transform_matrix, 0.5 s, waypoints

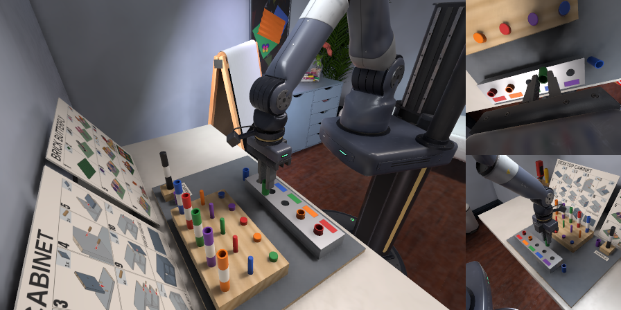R 454 184 99, 0 0 -100, 36 -93 0, 18. Base. Camera 613 640 471, -14 -84 -52, -98 18 -3
matrix: 0.931 0.364 -0.002 0.454 0.364 -0.931 -0.004 0.184 -0.003 0.003 -1.000 0.099; gripper: 0.018
base: 0.000 0.000 0.000

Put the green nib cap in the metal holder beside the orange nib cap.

matrix: 0.940 0.341 -0.002 0.412 0.341 -0.940 -0.005 0.218 -0.004 0.004 -1.000 0.096; gripper: 0.000
